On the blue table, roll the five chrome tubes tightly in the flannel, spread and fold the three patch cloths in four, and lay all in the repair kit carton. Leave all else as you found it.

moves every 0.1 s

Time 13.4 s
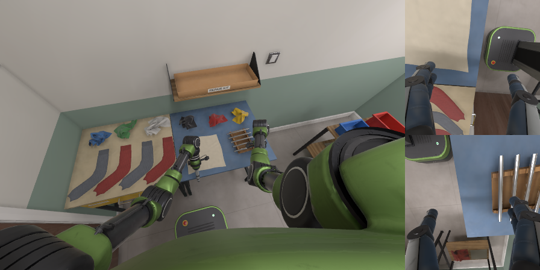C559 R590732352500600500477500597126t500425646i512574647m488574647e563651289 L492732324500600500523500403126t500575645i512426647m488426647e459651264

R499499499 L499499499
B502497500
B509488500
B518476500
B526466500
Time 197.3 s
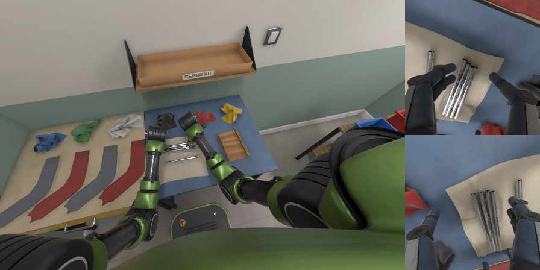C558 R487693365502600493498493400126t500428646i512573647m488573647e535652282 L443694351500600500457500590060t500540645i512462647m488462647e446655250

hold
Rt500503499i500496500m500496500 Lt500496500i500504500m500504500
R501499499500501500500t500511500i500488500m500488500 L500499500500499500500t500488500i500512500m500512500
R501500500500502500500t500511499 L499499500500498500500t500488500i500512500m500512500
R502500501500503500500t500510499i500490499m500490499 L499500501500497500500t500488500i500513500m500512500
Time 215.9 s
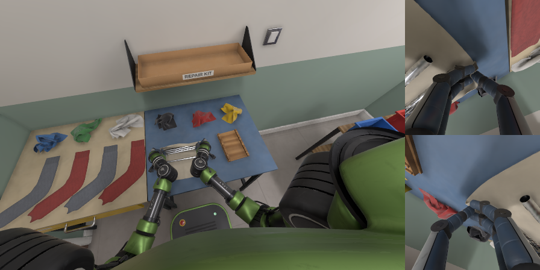C558 R498698355484575565444547432000t500495645i512504647m488500646e561656250 L439698343484575565419453535000t500507646i512496647m488496648e441656217

hold
R502499498m500491495
R503498497499499499500t500509495i500492495m500497497 L500499499499501501500
R504496496498496497500t500497499i500503498m500507500 L500499499497503502500
R504495495496494494500t500489500i500511499m500514501 L499499499495506504500
R504493495494492492500t500486501i500512500m500515501 L499499499493508505500
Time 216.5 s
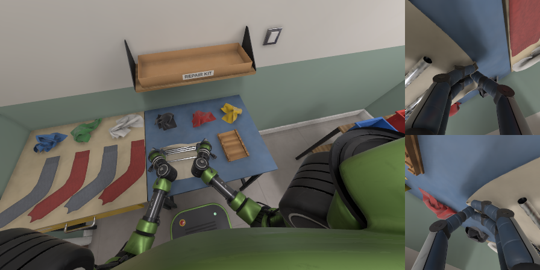C558 R499698354485577562448547429000t500493644i512507646m488506645e562656248 L439698342485576563421452539000t500507646i512496647m488496648e442656217

R504492495493491491500i500511501 L499499500492509505500
R502492496493491491500t500495501i500505501m500505501 L499498500493508505500
R501492496494490492500i500501500 L499498500494507504500
R496492495495490492500 L500498499495507504500
R493492494495489492500t500501500 L500499499496506503500
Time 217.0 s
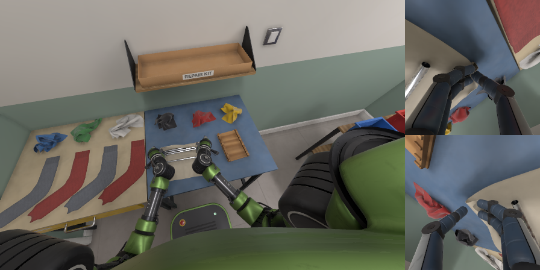C558 R500695352487584552464545418017t500482646i512516647m488516647e562656248 L438698343486581556430452553000t500507646i512496647m488496648e442656217

R488493493495489492500 L500499499497506503500
R485493493495488493500 L500499499497505503500
R482493493495488493500 L500499500497505503500
R481494493496488493500 L500499500496505503500
R480496493496489493500 L500499500497505503500
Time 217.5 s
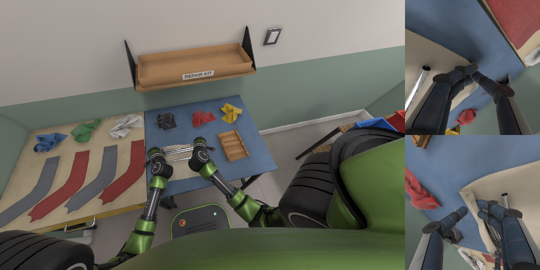C558 R494692349489589544485542411016t500483645i512516647m488516647e560656250 L438698343487584553437452561000t500506646i512496647m488496648e443656217

R480497494496489493500 L500499499497505503500
R479498494496490494500
R479499495497492495500
R478500496497493496500
R478500497498493497500
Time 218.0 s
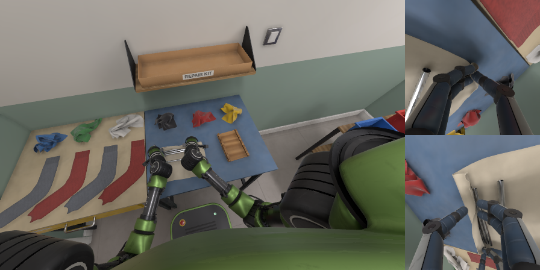C558 R485691347491592538500538408016t500483645i512516647m488516647e555657255 L438698343487585551441452565000t500506646i512496647m488496648e443656217

R478501498498493497500
R478501499498493498500
R479501500498494498500
R481502500498495498500
R484501500499496498500
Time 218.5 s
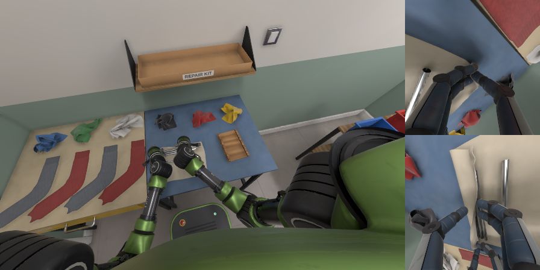C558 R475692347492594534512535407016t500483645i512516647m488516647e549657259 L438698342487585551441452565000t500506646i512496647m488495648e443656217

R488501500499497498500
R493500500500498499500
hold
hold
hold
R500500499
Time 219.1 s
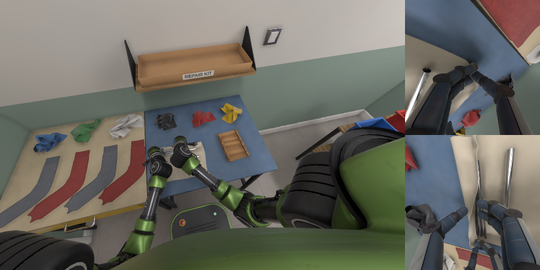C558 R472693347493594533515534407016t500483645i512516647m488516647e547657261 L438698342487585551441452565000t500506646i512496647m488495648e443656217

R499501498501499501500
R497503498
R495504498502499500500
R494504498503499500500
R493505498504499500500
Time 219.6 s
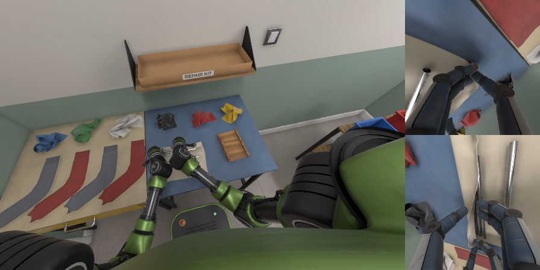C558 R470694347492593536516537408016t500483645i512516647m488516647e547657261 L438698342487585551441452565000t500506646i512496647m488495648e443656217

R494506498504499501500
R496507500504499501500
R498506503
R498505505
R498504507
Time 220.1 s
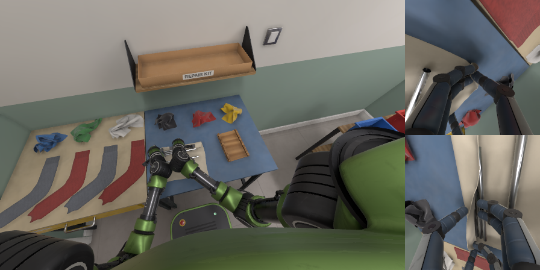C558 R468697348490591539517540410016t500483645i512516647m488516647e547657261 L438698342487585551441452565000t500506646i512496647m488495648e443656217

R499504506
R500503502
R501502497
R502502493
R502502491
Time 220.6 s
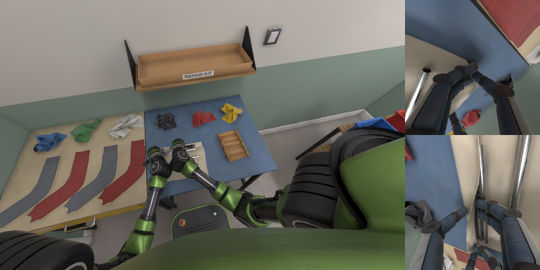C558 R468698349490591539517541410015t500483645i512515646m488515647e547657261 L438698342487585551441452565000t500506646i512496647m488495648e443656217

R502501490m500501500
R503501490i500502501m500502500
R503502490
R503502490
R503502490i500504502m500503501
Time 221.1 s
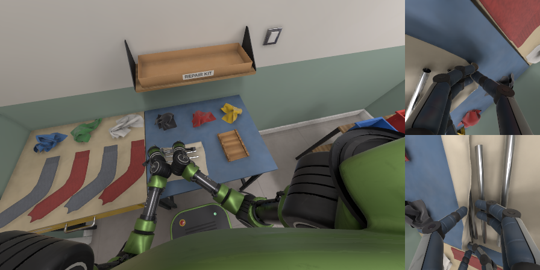C558 R469699344490591540517541410014t500483645i512513646m488514646e549657259 L438698342487585551441452565000t500506646i512496647m488495648e443656217

R503502490
R503502492i500505502m500504501
R502502494i500506502
Ri500507502m500505502
R501502497i500508502
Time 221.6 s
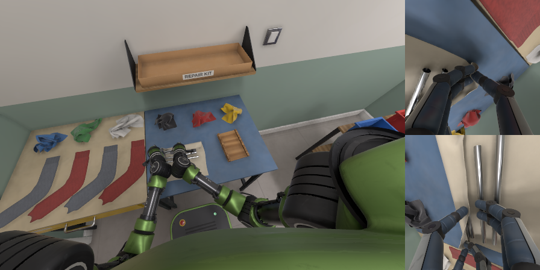C558 R469699342490591540517541410014t500483645i512513646m488514646e551657258 L438698343487585551441452565000t500506646i512496647m488495648e443656217

Rm500505502
Ri500508503m500505502
Rm500505502
Ri500508503m500505502
Rm500505502
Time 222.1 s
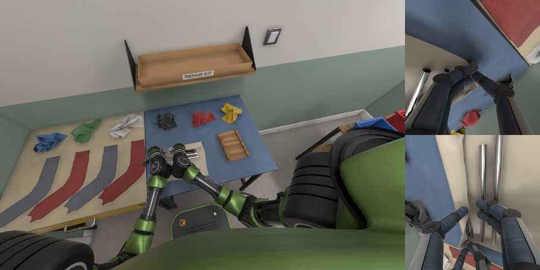C558 R469698342490591540517541410015t500483645i512515646m488516647e551657258 L438698343487585551441452565000t500506646i512496647m488495648e443656217

hold
Ri500508502
Ri500509502
hold
Rm500506501
hold
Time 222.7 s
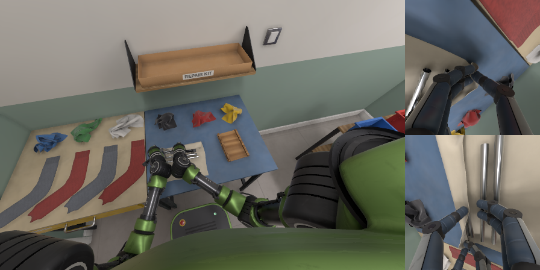C558 R469698342490591539517541410016t500483645i512516646m488516647e551657258 L438698343487585551441452565000t500506646i512496647m488495648e443656217

hold
hold
Rm500505502
hold
Ri500508503
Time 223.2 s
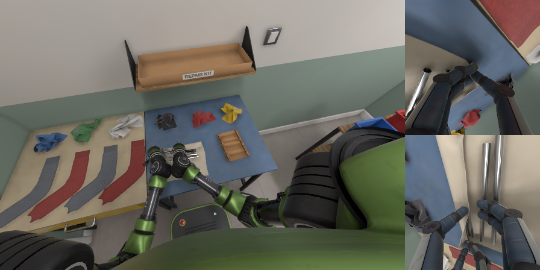C558 R469698342490591540517541410016t500483645i512516646m488516646e551657258 L438698343487585551441452565000t500506646i512496647m488495648e443656217

Ri500508503
hold
Rm500504502
hold
hold
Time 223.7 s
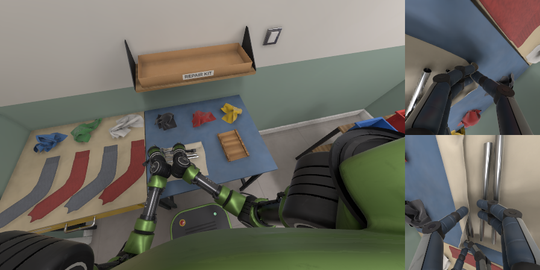C558 R469698342490591539517541410016t500483645i512516647m488516647e551657258 L438698343487585551441452565000t500506646i512496647m488495648e443656217

hold
hold
hold
Rm500505501
hold
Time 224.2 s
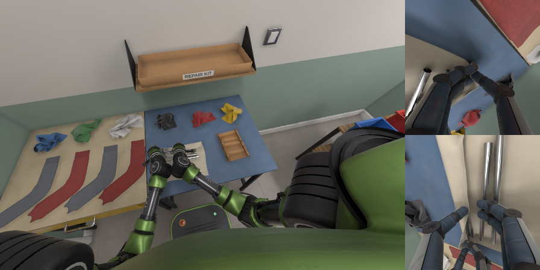C558 R469698342490591539517541410016t500483645i512516647m488516647e551657258 L438698343487585551441452565000t500506646i512496647m488495648e443656217

hold
hold
hold
Ri500509503
hold
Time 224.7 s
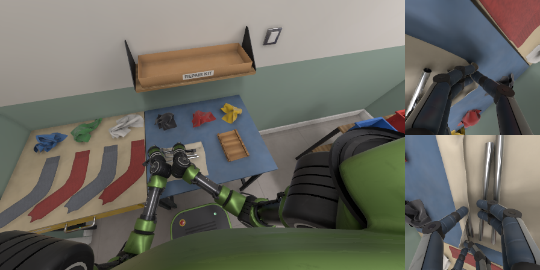C558 R469698342490591540517541410016t500483645i512516647m488516647e551657258 L438698343487585551441452565000t500506646i512496647m488495648e443656217

Rm500504501
hold
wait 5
Rm500503501
hold
hold
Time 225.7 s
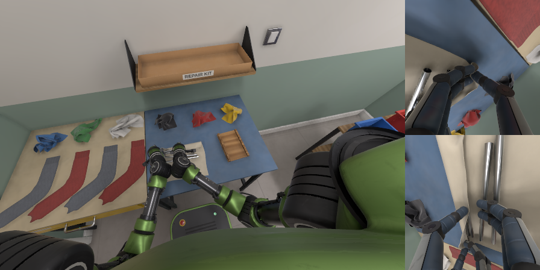C558 R469698342490591539517541410016t500483645i512516647m488517647e551657258 L438698343487585551441452565000t500506646i512496647m488495648e443656217

hold
Ri500510502
hold
Lt500483491i500513494m500515493
Lt500490494i500507496m500508495
R502503498 L501499498t500501498i500496499m500497498
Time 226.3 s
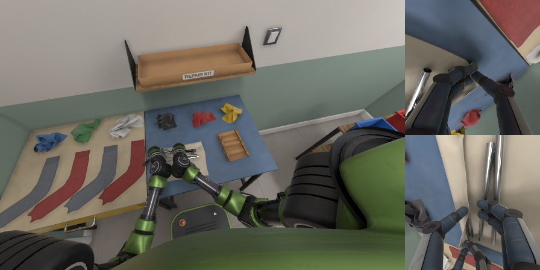C558 R469698342490591539517541410016t500483645i512516646m488516646e551657258 L438698343487585551441452565000t500507646i512496647m488495647e443656217

R502503497i500509503m500502502 L501499496t500509500i500490500m500490499
L502499494t500510500i500489500m500489499
R502503496 L502499493t500510501i500491501
R502503495m500503501 L503499493t500504500i500496500m500496500
R502503495 L503499493t500501500m500499501
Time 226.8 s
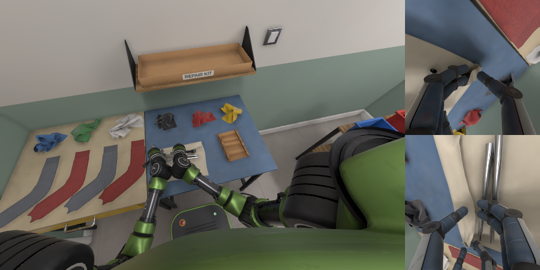C558 R469698341490591540517541410016t500483645i512517647m488515647e551657258 L439698341487585551441452565015t500517645i512485647m488485646e442655216

R502503496i500508503 L503498493t500499500
R502503497 L503498493
R502503497m500503500 L503498494
R502503497 L502498494
R502503497 L502498494
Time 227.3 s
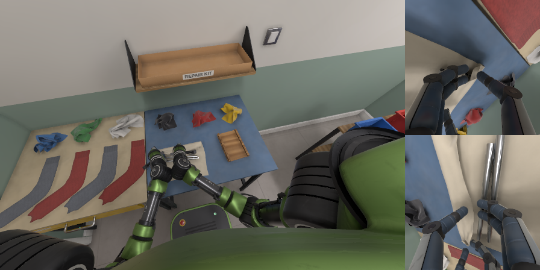C558 R470698340490591540517541410016t500483645i512516647m488517647e552657258 L440697338487585551441452565014t500516645i512485646m488485647e441655213

R502503497i500508502 L502498495
L502499496
hold
hold
L500499499
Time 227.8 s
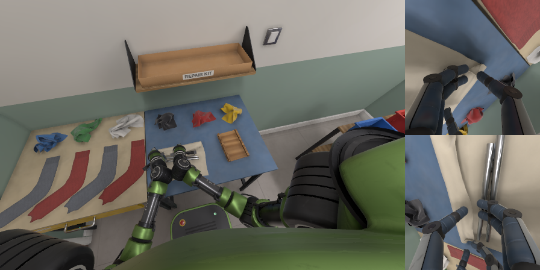C558 R470698339490591540517541410017t500483645i512516647m488517647e552657257 L440697336487585551441452565014t500516645i512485646m488485647e441655212

Rm500501500
Ri500507502
R501502499
R501498499 L500494499
R501494499 L500490498499501500500
R501493499497500499500 L499487498496501499500
R501492499495501499500i500502500m500499500 L499487497493503499500
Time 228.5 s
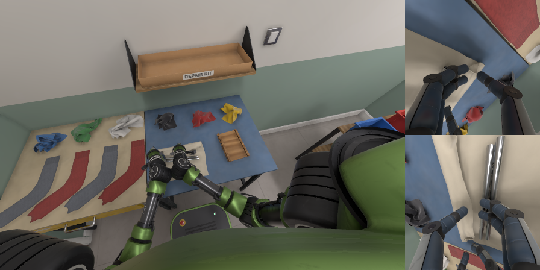C558 R470696339491592538517539409020t500483645i512522649m488517647e552657257 L440693336488586549441454566014t500516645i512485646m488485647e441655212

R500492499492502498500i500497499 L498489497489504499500
R500494498490503498500i500494498 L498491496486506498500
R500495498489503498500 L499492496485506498500
R500496497489503498500 L499491495485506498500
R500496496489503498500 L499492493485507498500
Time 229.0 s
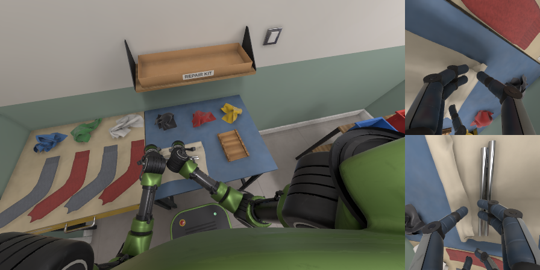C558 R470694338495597524514524404016t500483645i512517647m488516647e547657261 L439690334494595531446471579014t500516645i512485646m488485647e443656217

R500496495488503498500 L498491492485507498500
R500496495488503498500 L498492491484506498500
R500497495488503497500 L498492491484506498500
R500498495489503497500 L498493491485506498500
R500498495490503498500 L498493491487505498500
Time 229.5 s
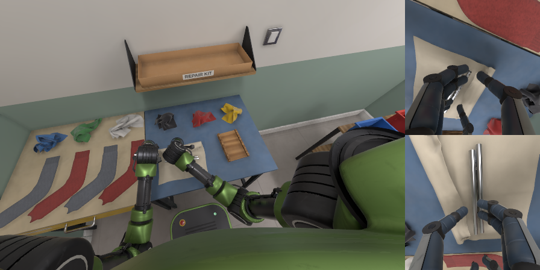C558 R470694336499600508510508401016t500483645i512517647m488516647e542656265 L438687330498599511453490588014t500516645i512485646m488485647e445657225

R500497495492502499500 L498494492489504499500
R501497496494501499500 L499496494492503499500
L500497496
R501499499
hold
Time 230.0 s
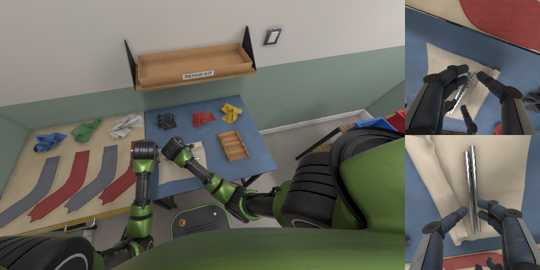C558 R470693334500600500509500400016t500483645i512517647m488516647e539655267 L438686328500600500457500590014t500516645i512485646m488485647e445657229

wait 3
Rt500496501i500503501m500503501
Rt500481505i500518505m500518505
Rt500464505i500534504m500534504
Rt500453501i500549500m500549500
Rt500459495i500538496
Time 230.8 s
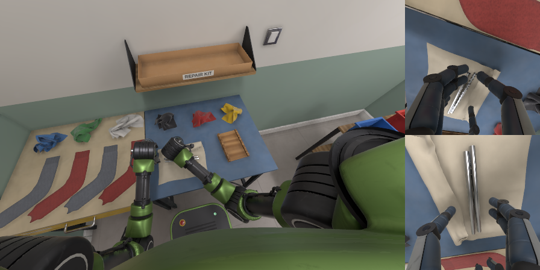C558 R470693335500600500509500400078t500451651i512547652m488546652e539655267 L438686328500600500457500590014t500516645i512485646m488485647e445657230

Rt500474494i500527495m500528495
hold
hold
Rt500499500i500501499m500501499
Rt500510500i500492499m500491499
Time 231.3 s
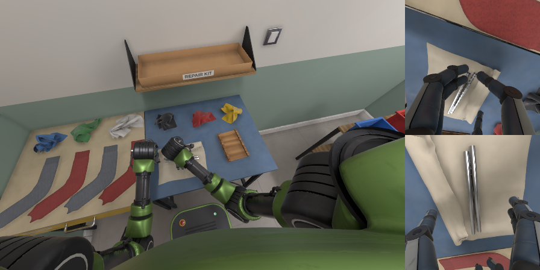C558 R470693335500600500509500400126t500426645i512572647m488573647e539655267 L438686328500600500457500590014t500516645i512485646m488485647e445657230

Rt500512500i500489500m500488500
Rt500511500i500489500m500489500
Rt500511500i500489500m500489500
Rt500511500i500489500m500489500
Rt500511500i500489500m500489500
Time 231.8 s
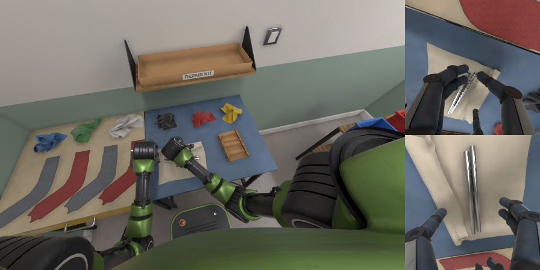C558 R470693335500600500509500400096t500443646i512556647m488556647e539655267 L438686328500600500457500590014t500516645i512485646m488485647e445657230

Rt500511500i500489500m500489500
Rt500511497i500489497m500489497
Rt500511493i500489493m500489493
Rt500512487i500488487m500488487
Rt500512486i500488486m500488486
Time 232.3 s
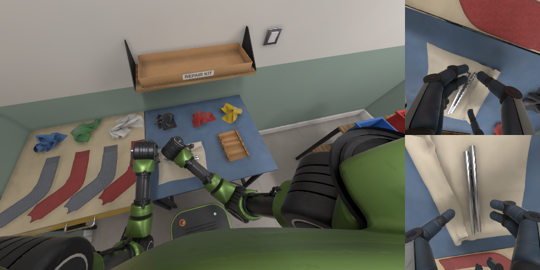C558 R470693335500600500509500400057t500462637i512536638m488536638e539655267 L438686328500600500457500590014t500516645i512485646m488485647e445657230

Rt500510491i500492492m500492492
Rt500503499i500499500m500499500
Rt500501498i500498498m500499498
Rt500500499i500500499m500500499
Rt500505496i500496497m500496497
Rt500501499i500499499m500499499
Rt500504499i500496499m500499499
Rt500500501i500499500m500499500
hold
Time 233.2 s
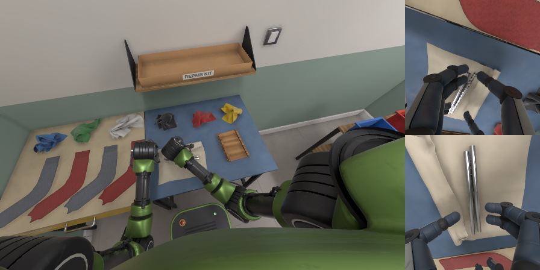C558 R470693335500600500509500400040t500472629i512528631m488529631e539655267 L438686328500600500457500590014t500516645i512485646m488485647e445657230

hold
R501502499t500501500
R501504499t500503498i500498499m500498499
R502508499t500502500i500498500m500498500
R502511498t500502499i500498499m500498499
R502514498500501500500t500504499i500497499m500497499
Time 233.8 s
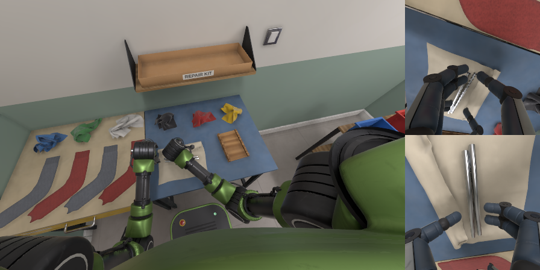C558 R470696334500600500508500400036t500474629i512526630m488527630e540655266 L438686328500600500457500590014t500516645i512485646m488485647e445657230

R502515498t500499500i500500501m500499500
R502515499t500499501i500500501
R501515499
R501514499
R501513499
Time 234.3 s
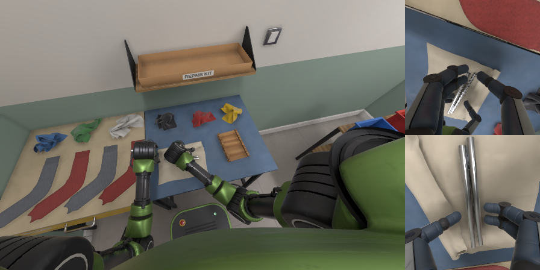C558 R471703334501600500508500400036t500473630i512526631m488526630e541656266 L438686328500600500457500590014t500516645i512485646m488485647e445657230

R501511499
R500508500501500501500
hold
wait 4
R500499499
hold
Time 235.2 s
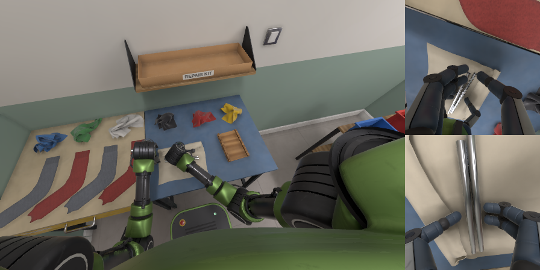C558 R471706334500600500508500400036t500473630i512526631m488526630e541656265 L438686328500600500457500590014t500516645i512485646m488485647e445657230

hold
Rt500505500i500495500m500495500
hold
Rt500505500i500495500
Rt500505500i500495500m500495500
Rt500505500i500495500m500495500
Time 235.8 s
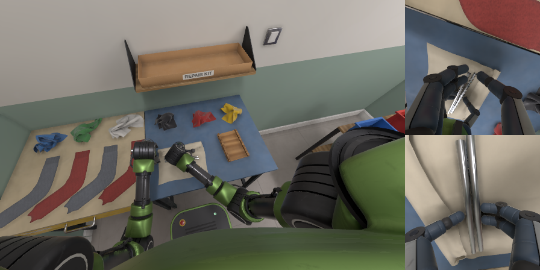C558 R471705334500600501508501400026t500478630i512521631m488521630e541656265 L438686328500600500457500590014t500516645i512485646m488485647e445657230

Rt500505500i500495500
Rt500505500i500495500m500495500
Rt500500499i500499500m500495501
Rt500502499i500498499m500499500
Rt500504497i500497498m500499498
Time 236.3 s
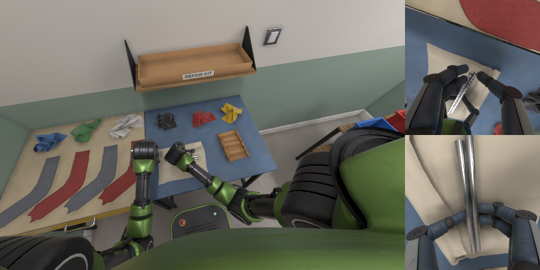C558 R470705334500600501508501400018t500482630i512517631m488516631e541656265 L438686328500600500457500590014t500516645i512485646m488485647e445657230

hold
Rt500504498m500498498
Rt500503499i500497499
Rm500498500
Rt500502500
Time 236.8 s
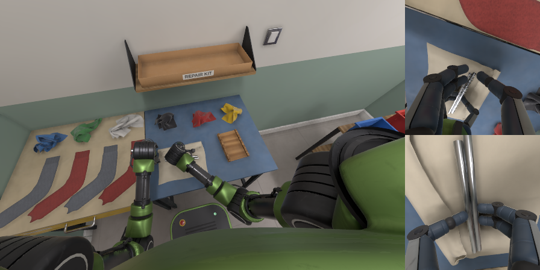C558 R471705334500600501508501400015t500484628i512516630m488516630e541656265 L438686328500600500457500590014t500516645i512485646m488485647e445657230

hold
hold
hold
hold
hold
hold
hold
hold
hold
hold
hold
hold
hold
hold
Rm500498499
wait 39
R500499499
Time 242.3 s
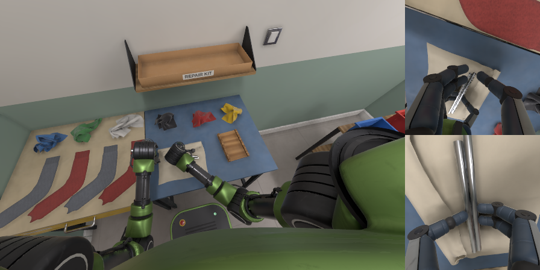C558 R470705334500600501508501400015t500484629i512516630m488516630e541656265 L438686328500600500457500590014t500516645i512485646m488485647e445657230

R500497499
R500496500
R501495500m500498500
R501493500t500502499
R501492499t500503499i500498499m500498500
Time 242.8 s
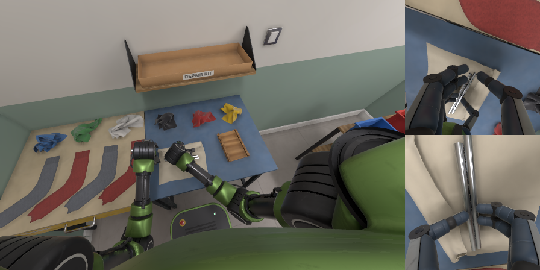C558 R471704334500600501508501400011t500486628i512514630m488514630e541656265 L438686328500600500457500590014t500516645i512485646m488485647e445657230

R500492499t500503499i500498500
R500491499t500501501i500498501m500498501
R500491499t500503502i500496501m500496501
R501491499i500496501
Rt500504501i500495500m500495500
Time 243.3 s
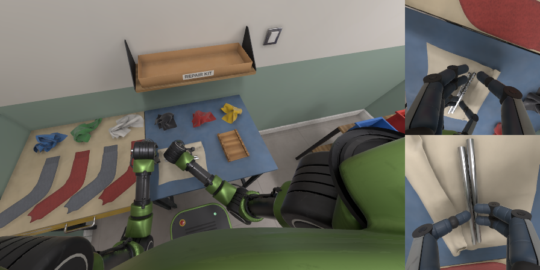C558 R470700334500600501508501400004t500489629i512510631m488511630e541656266 L438686328500600500457500590014t500516645i512485646m488485647e445657230

Rt500505500i500495500m500495500
Ri500495500m500495500
Rt500501499i500499500m500499500
Rt500503498i500498499m500498499
Rt500504497i500497498m500498498
Rt500500499i500501499m500501499
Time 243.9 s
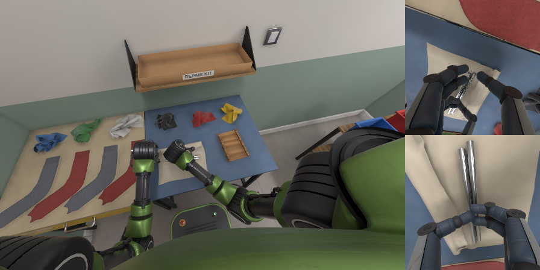C558 R471699334500600501508501400000t500495628i512505630m488505630e541656266 L438686328500600500457500590014t500516645i512485646m488485647e445657230

R501500498t500492500i500507500m500507500
R502501496t500487502i500512501m500511501
R502501495m500510501
R503502494t500493501
R503502494
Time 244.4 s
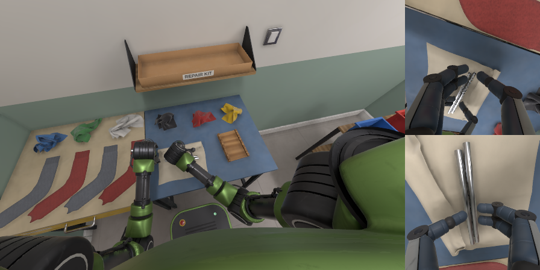C558 R471700333500600501508501400017t500482630i512516631m488516630e542656265 L438686328500600500457500590014t500516645i512485646m488485647e445657230

R503504494
R502504495
R501505496
R501505497
R500504497
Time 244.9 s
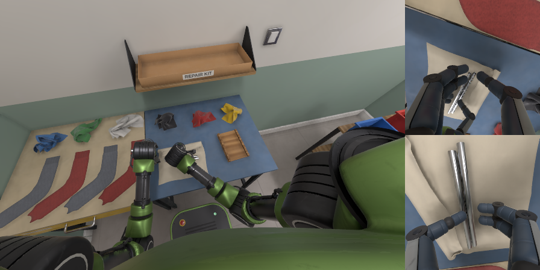C558 R472702331500600501508501400018t500482630i512517631m488517630e543656264 L438686328500600500457500590014t500516645i512485646m488485647e445657230

R500503498
hold
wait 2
R501500499
R501501498
hold
